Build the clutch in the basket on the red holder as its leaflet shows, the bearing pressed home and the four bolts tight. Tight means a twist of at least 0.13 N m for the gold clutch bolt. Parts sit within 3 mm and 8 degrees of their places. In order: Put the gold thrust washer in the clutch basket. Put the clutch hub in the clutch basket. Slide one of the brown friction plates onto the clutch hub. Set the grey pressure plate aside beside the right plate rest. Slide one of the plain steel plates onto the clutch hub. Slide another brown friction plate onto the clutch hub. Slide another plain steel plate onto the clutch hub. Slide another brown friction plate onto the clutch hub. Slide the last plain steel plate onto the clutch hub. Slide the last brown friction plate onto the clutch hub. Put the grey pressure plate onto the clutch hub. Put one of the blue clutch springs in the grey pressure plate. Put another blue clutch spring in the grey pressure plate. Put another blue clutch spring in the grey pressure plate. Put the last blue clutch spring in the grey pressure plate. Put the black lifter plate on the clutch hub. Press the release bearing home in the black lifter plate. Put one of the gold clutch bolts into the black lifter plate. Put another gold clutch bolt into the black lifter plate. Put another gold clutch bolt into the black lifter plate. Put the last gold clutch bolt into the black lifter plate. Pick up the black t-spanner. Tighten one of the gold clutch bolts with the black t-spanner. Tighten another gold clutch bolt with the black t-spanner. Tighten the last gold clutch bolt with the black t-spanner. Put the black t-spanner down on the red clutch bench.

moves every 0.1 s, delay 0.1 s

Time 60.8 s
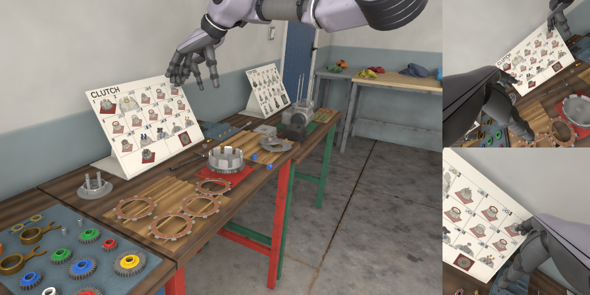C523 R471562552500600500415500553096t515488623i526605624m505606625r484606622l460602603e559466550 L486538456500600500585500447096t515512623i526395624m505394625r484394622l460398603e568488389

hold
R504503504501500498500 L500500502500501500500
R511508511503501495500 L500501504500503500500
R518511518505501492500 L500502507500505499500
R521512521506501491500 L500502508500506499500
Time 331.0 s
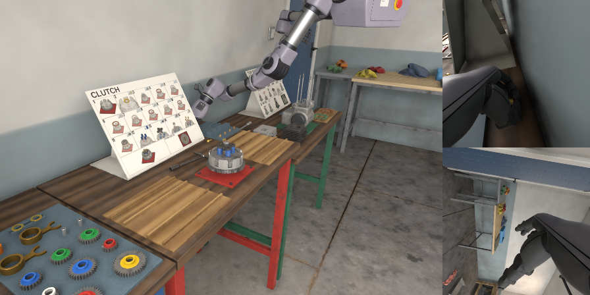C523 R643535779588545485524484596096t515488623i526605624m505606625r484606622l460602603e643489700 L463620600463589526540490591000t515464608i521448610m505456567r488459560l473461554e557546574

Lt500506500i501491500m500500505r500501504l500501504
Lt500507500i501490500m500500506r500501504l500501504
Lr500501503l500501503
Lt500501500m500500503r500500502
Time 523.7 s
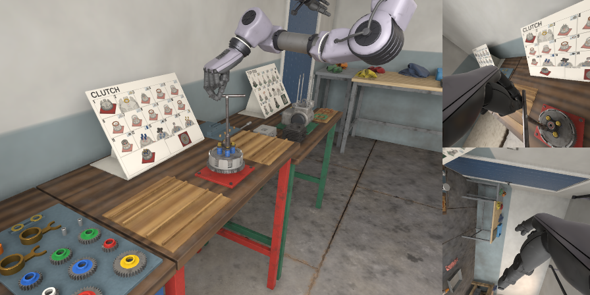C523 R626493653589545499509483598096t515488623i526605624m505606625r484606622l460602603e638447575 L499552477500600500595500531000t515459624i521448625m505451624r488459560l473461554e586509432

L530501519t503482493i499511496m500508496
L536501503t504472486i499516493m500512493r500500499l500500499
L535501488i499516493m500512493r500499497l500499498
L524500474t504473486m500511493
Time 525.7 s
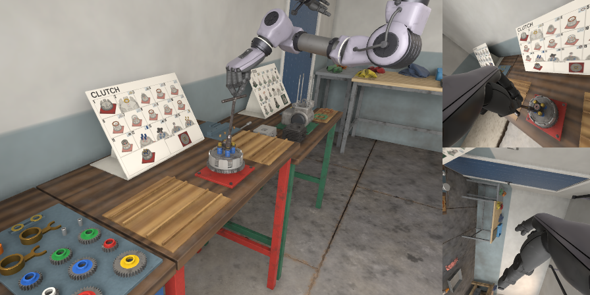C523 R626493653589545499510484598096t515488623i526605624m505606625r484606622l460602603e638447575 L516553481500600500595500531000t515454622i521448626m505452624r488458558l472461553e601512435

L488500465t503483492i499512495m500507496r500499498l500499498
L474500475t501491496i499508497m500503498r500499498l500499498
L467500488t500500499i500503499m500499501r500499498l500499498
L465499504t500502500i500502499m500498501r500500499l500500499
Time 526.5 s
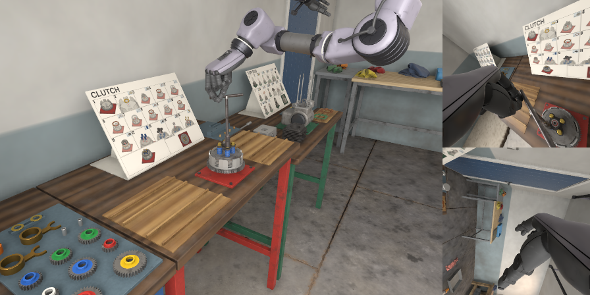C523 R626493652589545499509484598096t515488623i526605624m505606625r484606622l460602603e638447575 L499553474500600500595500531000t515457622i521447626m505450625r488458557l472460552e586508428

L523500529t500495498i500504498m500501499
L533501515t502485494i499510496m500507496
L536501500t503475488i499515493m500512493r500500499l500500499
L533501484t504474487i499516492m500512493r500499498l500499498
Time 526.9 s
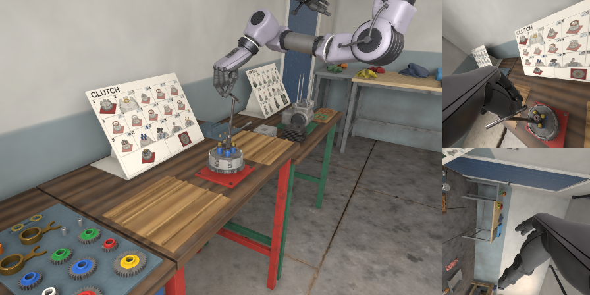C523 R626493653589545499509483598096t515488623i526605624m505606625r484606622l460602603e638447575 L507552486500600500595500531000t515456622i521448626m505451624r488459560l473461554e594511440

L524501473i498518492r500499497
L508500465t504476488l500499498
L494500464i499517492r500499498
L479500471i499518492m500512493
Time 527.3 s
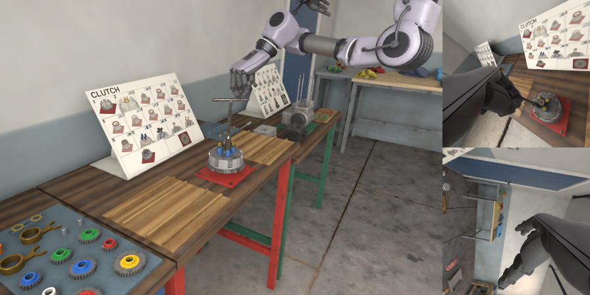C523 R626493653589545499510484598096t515488623i526605624m505606625r484606622l460602603e638447575 L517553475500600500595500531000t515453622i521448626m505452624r488458557l472460552e602512428

L469501482l500500499
L464500498t504476488
L466499512t504477487i499517492m500511493
L475499525t503484492i499513495m500507496r500499498l500499498
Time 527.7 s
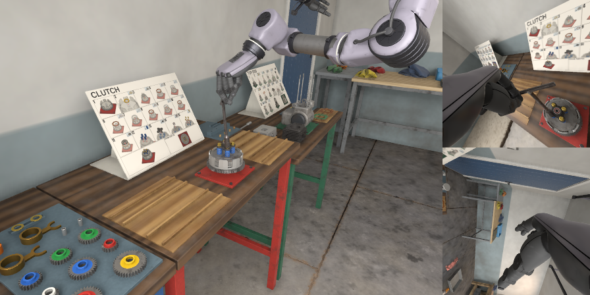C523 R626493652589545499510484598096t515488623i526605624m505606625r484606622l460602603e638447575 L506553467500600500595500531000t515453622i521448626m505452624r488457556l472460551e591508420

L487500534t501493496i499508497m500503498
L504501536t500501500i500503499m500499501r500499498l500499498
L518500531t499503500i500502499m500498501r500500501l500500501
L530500520t500503500r500501503l500501503
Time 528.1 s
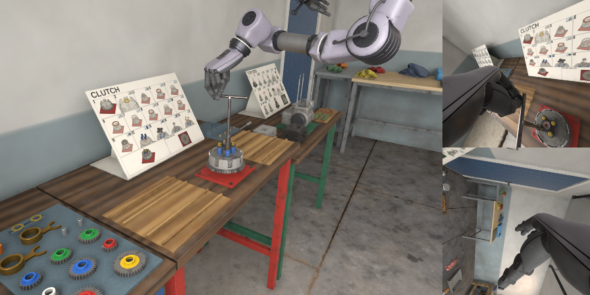C523 R626493653589545499509483598096t515488623i526605624m505606625r484606622l460602603e638447575 L500553480500600500595500531000t515455622i521447626m505451624r488456554l472459549e587509436

L536500507r500502504l500502504
L535502490i500502500r500502504l500502504
L527501477
L515500468i500503499r500501502
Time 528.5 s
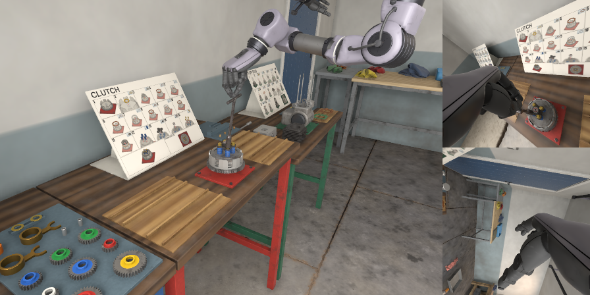C523 R626493653589545499510484598096t515488623i526605624m505606625r484606622l460602603e638447575 L513553484500600500595500531000t515457622i521447626m505450625r488458558l473461553e599512438

L503500467i500502499
L498500479t500499500r500500501
L499500492
hold
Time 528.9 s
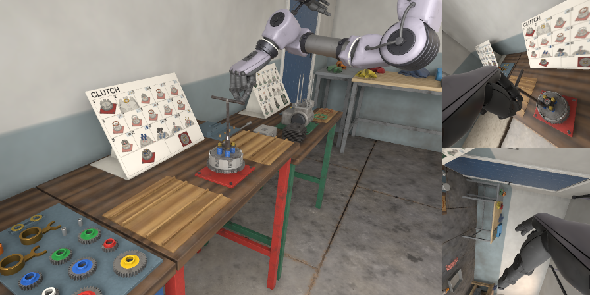C523 R626493652589545499510484598096t515488623i526605624m505606625r484606622l460602603e638447575 L517553472500600500595500531000t515458622i521448626m505450625r488459560l473461554e601511424

Ll500500501
hold
Lm500501500
L498501497
L494501492
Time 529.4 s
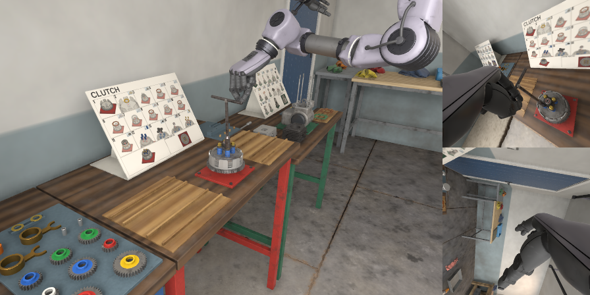C523 R626493652589545499510484598096t515488623i526605624m505606625r484606622l460602603e638447575 L517553471500600500595500531000t515458622i521447626m505450625r488459560l473461555e601511423

L491500489t500499500
L491500491i500502500
L493500495
Li500503499
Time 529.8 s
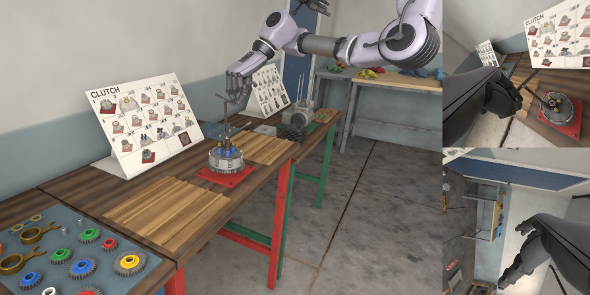C523 R626493652589545499510484598096t515488623i526605624m505606625r484606622l460602603e638447575 L514553468500600500595500531000t515458622i521447626m505451625r488459560l473461555e598509419

hold
hold
L501493501500495500500
L501487504500491500500t500501500i500499500m500498500r500500501
